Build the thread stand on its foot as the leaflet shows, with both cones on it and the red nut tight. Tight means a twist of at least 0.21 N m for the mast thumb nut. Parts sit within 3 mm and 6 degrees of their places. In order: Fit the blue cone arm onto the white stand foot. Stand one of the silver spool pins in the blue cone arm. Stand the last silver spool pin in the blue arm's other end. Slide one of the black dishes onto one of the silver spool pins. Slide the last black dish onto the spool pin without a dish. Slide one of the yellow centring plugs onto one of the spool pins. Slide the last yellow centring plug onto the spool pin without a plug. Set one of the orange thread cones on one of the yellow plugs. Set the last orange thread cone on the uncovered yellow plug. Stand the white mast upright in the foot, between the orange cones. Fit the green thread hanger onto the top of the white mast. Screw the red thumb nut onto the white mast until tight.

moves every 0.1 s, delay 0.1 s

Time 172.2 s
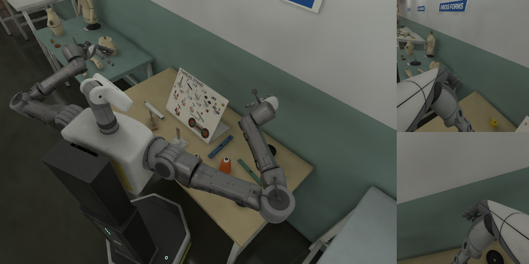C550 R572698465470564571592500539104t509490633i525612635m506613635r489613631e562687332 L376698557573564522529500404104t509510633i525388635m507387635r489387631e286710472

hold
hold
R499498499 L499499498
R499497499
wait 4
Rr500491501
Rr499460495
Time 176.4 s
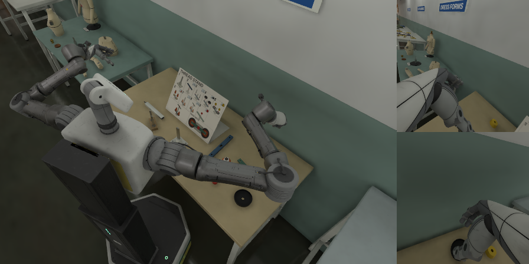C550 R593732462492590542600508502057t513514634i526587636m506587635r489543572e569685350 L376697557573564522529500404104t509510633i525388635m507387635r489387631e286710472

B502525490
B503532487
B504539484
B505546480
B505552478
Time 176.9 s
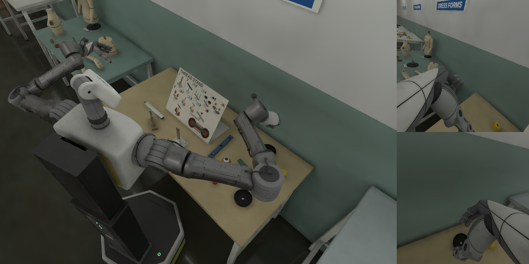C550 R584732462493590543600508498057t513514634i526587636m506587635r489543572e555685351 L371697566574564519525500403104t509510633i525388635m506387635r489387631e277710484

B506557476
B507562474
B507565473
R499499500 B507568472
B507570471
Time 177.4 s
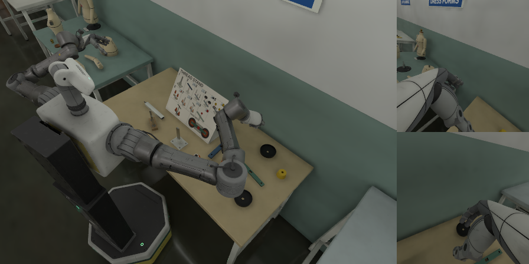C550 R566732463497590543599508490057t513514634i526587636m506587635r489543572e524685355 L363697584575564513517500401104t509510633i525388635m507387635r489387631e260710514

B508570470
B508570470
B507569471
B507567472
B507565473
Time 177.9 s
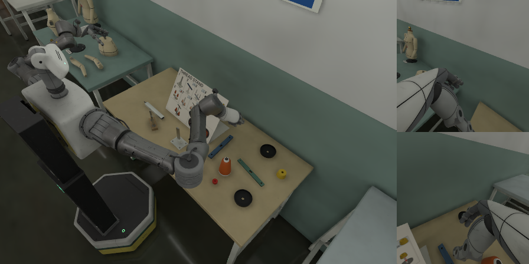C550 R542732466502590543597508479057t513514634i526587636m506587635r489543572e488685364 L353698609576564505506500400104t509510633i525388635m507387635r489387631e243710551

B506561475
B506555477
B505550479
B504544481
B504537484
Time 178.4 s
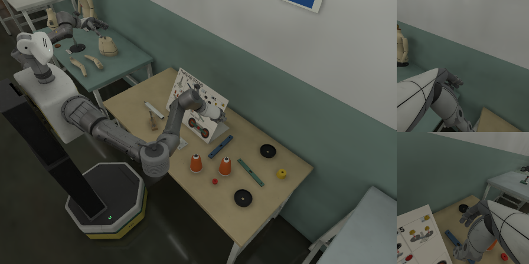C550 R519732473506590543595508469057t513514634i526587636m506587635r489543572e459685375 L346698634577564497495500400104t509510633i525388635m507387635r489387631e233710583

B503530487
B502522491
B501514494
hold
hold
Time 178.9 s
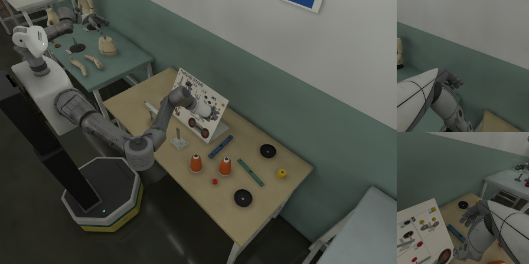C550 R510732476508590542593508465057t513514634i526587636m506587635r489543572e446685380 L344698645576564493491500400104t509510633i525388635m507387635r489387631e229710599

hold
hold
hold
hold
hold
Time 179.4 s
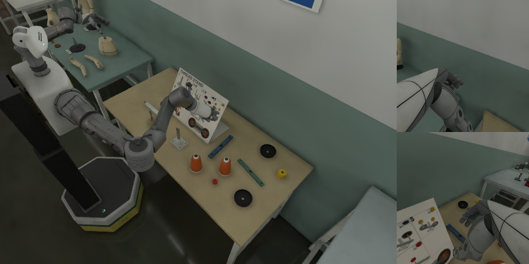C550 R510732475508590542593508465057t513514634i526587636m506587635r489543572e446685380 L345697644576564493491500400104t509510633i525388635m507387635r489387631e229710599

hold
R501506499498501501500
R502514498496502501500
R507529496494505502500
R513542494491508504500
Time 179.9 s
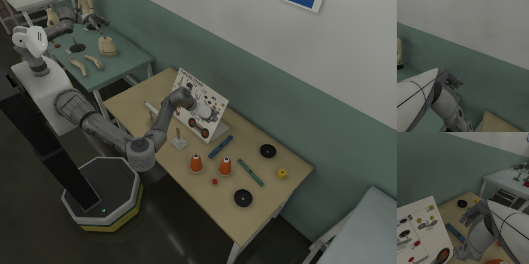C550 R511734475508591541593508464057t513514634i526587636m506587635r489543572e447688382 L345697644576564493491500400104t509510633i525388635m506387635r489387631e229710599

R517550492488509504500
R519554491487510504500
R519555490487511504500
R519555490487511504500e510533534
R518553491488510504500e509529535
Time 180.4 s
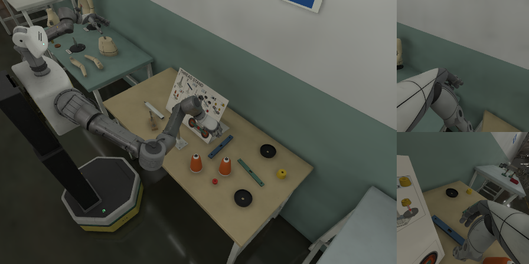C550 R519759470505598521585507448057t513514634i526587636m506587635r489543572e453707395 L345697644576564493491500400104t509510633i525388635m507387635r489387631e229710599

R517549491489509503500
R513538493491507502500
R509524495494505501500
R504511497497503500500
hold
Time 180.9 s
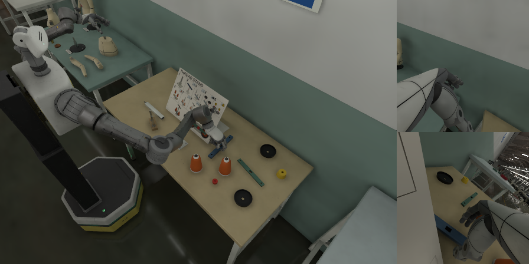C550 R528785465499600501575501434057t513514634i526587636m506587635r489543572e456720410 L345698644576564493491500400104t509510633i525388635m507387635r489387631e229710599

hold
hold
hold
R499501497502500498500t501504500i500497500m500497500
R499504495504500496500t501505500i500495500m500495500
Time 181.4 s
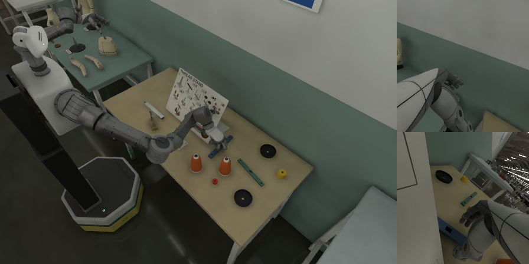C550 R528786465500600500575500434057t513514634i526587636m506587635r489543572e456721411 L345697644576564493491500400104t509510633i525388635m507387635r489387631e229710599

R498508495505501496500t501505500i500495500
R499512497504501497500t501504500i500495500m500495500
R499512499t501504500i500495500m500495500
R500509500i500494500m500495500
R500504500t501504500i500494500m500495500
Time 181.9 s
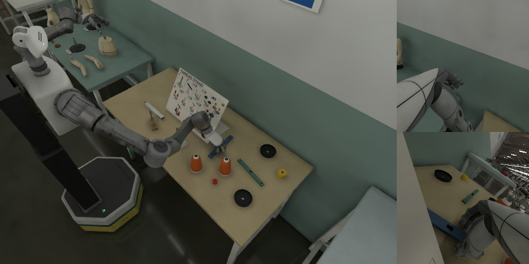C550 R528791464505600506574500433044t514520634i526580636m506580635r489543572e454723408 L345697644576564493491500400104t509510633i525388635m506387635r489387631e229710599

Rt501504500i500494500m500495500
Ri500494500m500495500
Rt501504500i500494500m500495500
Rt501504500i500494500m501495500
Rt501504500i500494500m501495500
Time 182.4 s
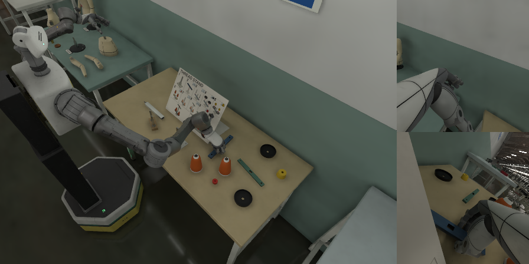C550 R528792464505600506574500433028t515526634i526570636m506571635r489543572e453724408 L345697644576564493491500400104t509510633i525388635m507387635r489387631e229710599

Rt501504500i500499499m500495500
Rt500499500m500495500
Rt500501500i500497500m500499500
Rt501512498i499492499m500495498r500500498
Rt502524494i498487497m499491496r500500497
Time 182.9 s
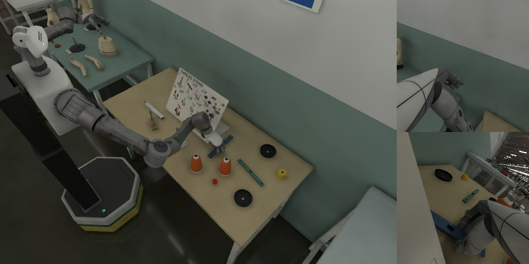C550 R528792464505600506574500433024t515527634i526567636m507567636r489543572e453724408 L345697644576564493491500400104t509510633i525388635m507387635r489387631e229710599

Rt503530490i497485495m499488494r500500497
Rt503529490m499488494r500500497
Rt503530490i498483494m499486494r500500497
Rt503529490i498483494r500500497
Rt503529490r500501497
Rt503530489r500501497
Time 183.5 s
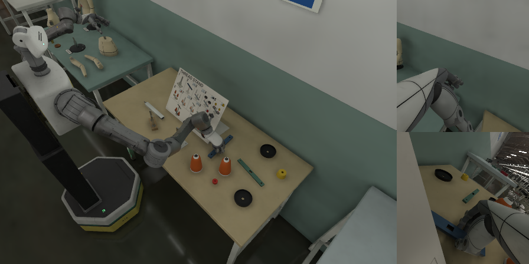C550 R528792464505600506574500433020t515530634i526566636m507566635r489543566e453724408 L345697644576564493491500400104t509510633i525388635m507387635r489387631e229710599

R499495499t503530489r500501497
R499490499t503530489r500501497
R499480499t503529490
R499470500500499499500t503529490r500501498e504485495
R498457500t503529490r500501499e506477493
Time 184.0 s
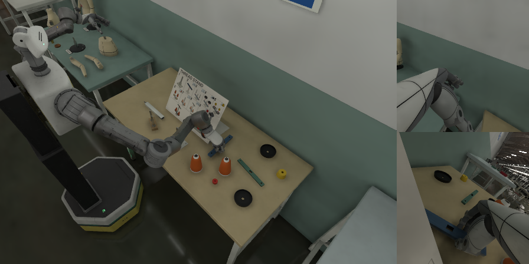C550 R528788464505600506574500433020t515530634i526566636m507566635r489545561e454722407 L345697644576564493491500400104t509510633i525388635m507387635r489387631e229710599

R497447500500499500500t503529490r500501499e506473492
R497442500500498500500t503529490e505472492
R497439500500497500500t502529490e505471493
R496438500t502529489e505470495
R496438500500498501500t502529489
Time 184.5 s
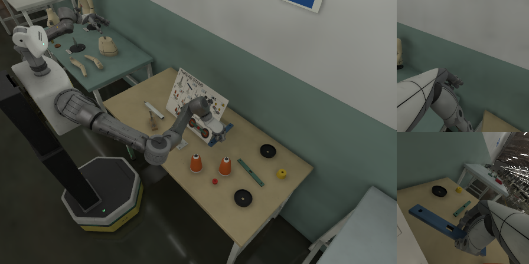C550 R527761464506600506576499435020t515530634i526566636m507566635r489546560e456708402 L345697644576564493491500400104t509510633i525388635m507387635r489387631e229710599

R496439500500497501500t502529489
R493441500500495500500t502529490
R486448501500489500500t502529490
R478457502500483500500t502529490
R470466503501477500500t502529490e486470473
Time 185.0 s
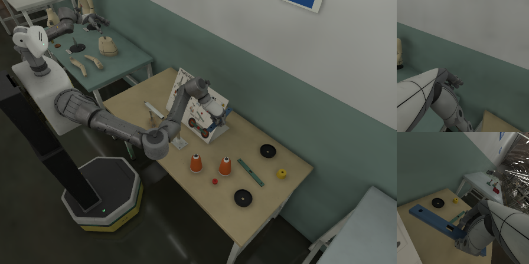C550 R524733465506600506581499441020t515530634i526566636m506566635r489546560e457693398 L345697644576564493491500400104t509510633i525388635m507387635r489387631e229710599

R465473504501472501500t502529490e481464470
R463476504500469501500t502529490
R462476505500469500500t502529490i497483494
R462476505501469500500t502529490
R461476505501469501500t502529490
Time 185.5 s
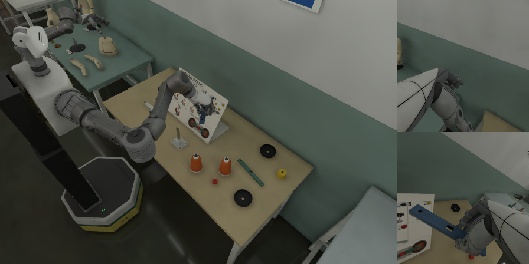C550 R505716467502600507600499491020t515530634i526566636m506566635r489546560e445673382 L345697644576564493491500400104t509510633i525388635m507387635r489387631e229710599

R461475505500469501500t502529490m500487495e454421492
R461476506500469501500t502529490e455432498
R464480505501471501500t502529490e461452499
R468488504501473501500t502529490i496483493
R477507502501480501500t502529490m498487494
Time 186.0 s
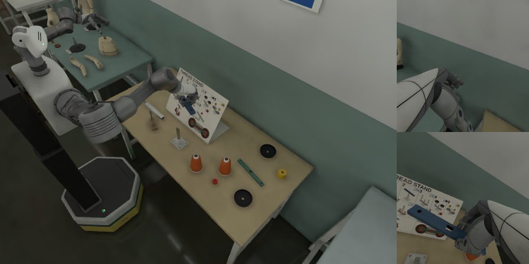C550 R487705470498600506591499541020t515530634i527566636m508566636r489546560e423637377 L344697644576564493491500400104t509510633i525388635m507387635r489387631e229710599

R485528501501487501500t502529490
R492545500501492501500t502529490
R496555499501496501500t502529490
R497559499501498500500t502529490
R496558499501498500500t502529490
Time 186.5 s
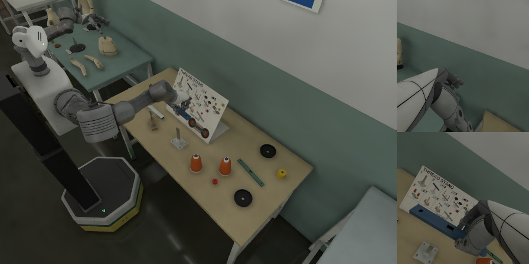C550 R477721472495600505576500565020t515529634i525566636m506566635r489546560e424640376 L345698644576564493491500400104t509510633i525388635m507387635r489387631e229710599

R496556500501498500500t502529490
R496552500500498500500t502529490
R497539500500498500500t501529490
R498524499t501529490
R498511499t501529490
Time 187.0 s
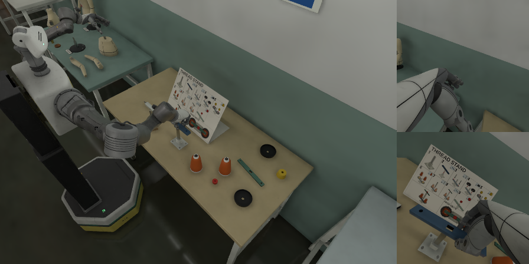C550 R476750472495600505573500568020t515529634i525566636m506566635r489546560e436660376 L345697644576564493491500400104t509510633i525388635m507387635r489387631e229710599

Rt501529490
Rt501529490m500488495
Rt501529490
Rt501529490
Rt501529490
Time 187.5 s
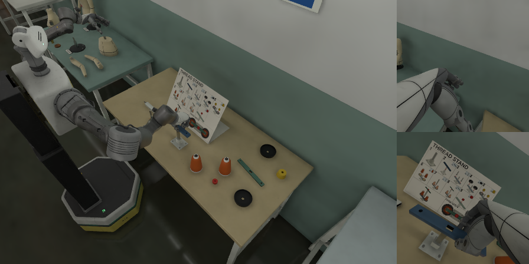C550 R476753472495600505573500568020t515529634i525566636m507566635r489546560e437662376 L345697644576564493491500400104t509510633i525388635m507387635r489387631e229710599

Rt501529490
Rt501529490
Rt501529490
R500500499501500501500t501529490
R500501500t500529490
R500502500502500501500t500529490
R501503501502500502500t500529490
R501504501502500503500t500529490
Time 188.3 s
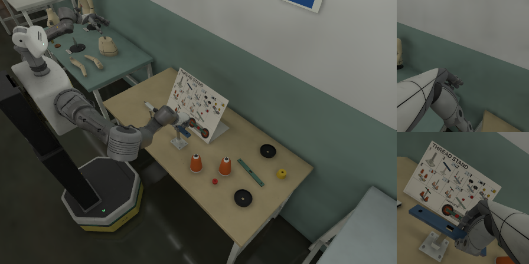C550 R476754472494600507573500568020t515529634i525566636m507566635r489546560e437663376 L345697644576564493491500400104t509510633i525388635m507387635r489387631e229710599

R501503500502500502500t500529490
R500502500502500501500t500529490
R499502500501500501500t500529490
R499503499t500529490
R500502499t500529490
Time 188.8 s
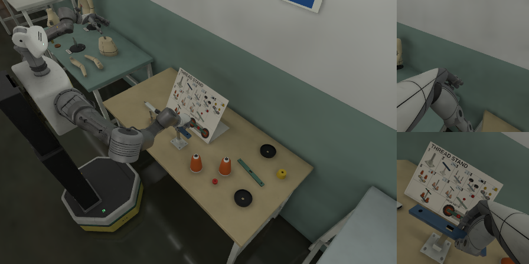C550 R476756473491599510573500568020t515529634i525566636m507566635r489546560e438665376 L345697644576564493491500400104t509510633i525388635m506387635r489387631e229710599

R499502499t500529490
R499502499t500529490
R499502499t500529490
R499502500t500529490
Rt500529490
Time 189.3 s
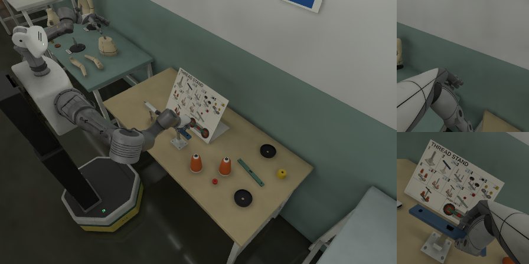C550 R476758473490599510573501568020t515529634i525566636m507566635r489546560e439667376 L345697644576564493491500400104t509510633i525388635m507387635r489387631e229710599

R499501499t500529490
Rt500529490
Rt500529490
Rt500529490
Rt499529490
Rt499529490
R500499499t499529490
R500500499501500500500t499529490
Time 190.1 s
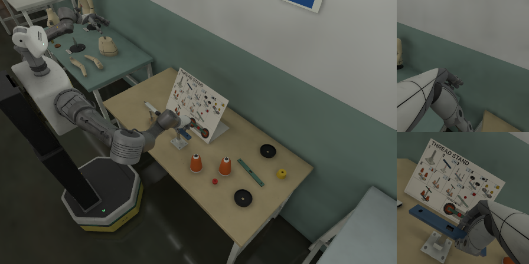C550 R476759473490599510573500568020t515529634i525566636m507566635r489546560e439668376 L345697644576564493491500400104t509510633i525388635m507387635r489387631e229710599

R499502499t499529490
R499503499t499529490
R499504499t499529490
R499505499t499529490
R499505499t499529490
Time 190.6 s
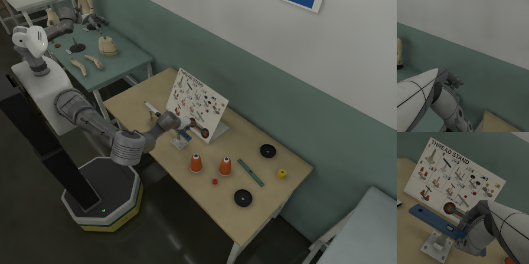C550 R477761473490599510573500568020t515529634i525566636m507566635r489546560e439669376 L345697644576564493491500400104t509510633i525388635m507387635r489387631e229710599

R499505499t499529490
R499504499t499529490
R499504499t499529490
R499504500t499529490
R499505500t499529490
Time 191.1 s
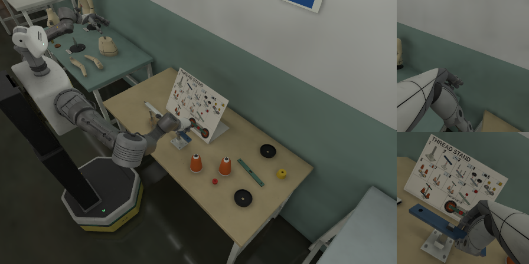C550 R477764473490599510573500568020t515529634i525566636m507566635r489546560e440672375 L345697644576564493491500400104t509510633i525388635m507387635r489387631e229710599

R500505499t499529490
R500504499t499529490
R499504499t499529490
R499505499t499529490
R499505499t499529490
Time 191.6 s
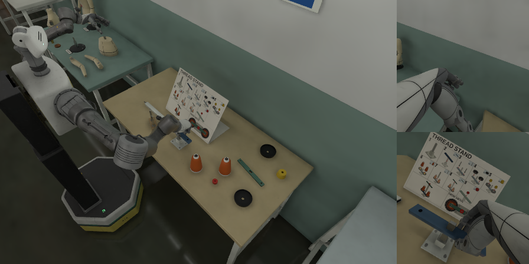C550 R477767473490599510573500568020t515529634i525566636m507566635r489546560e440675375 L345697644576564493491500400104t509510633i525388635m507387635r489387631e229710599

R499504499t498529490
R499504499t498529490
R499504499t498529490
R499504500t498529490
R499505500t498529490
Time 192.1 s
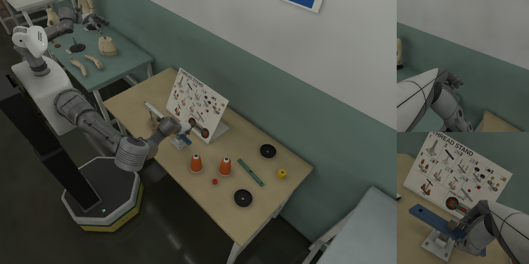C550 R477770473490599510573500568020t515529634i525566636m507566635r489546560e441678375 L345697644576564493491500400104t509510633i525388635m507387635r489387631e229710599

R499505499t498529490
R500504499t498529490
R499504499t498529490m499489495
R499504499t498529490
R499504500t498529490
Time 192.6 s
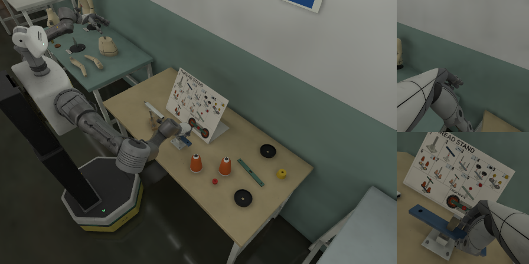C550 R476774473490599510573500568020t515529634i525566636m507566635r489546560e441681375 L345697644576564493491500400104t509510633i525388635m507387635r489387631e229710599

R499504500t498529490
R500505499t498529490
R500505499t498529490
R499504499t498529490
R499504499t498529490
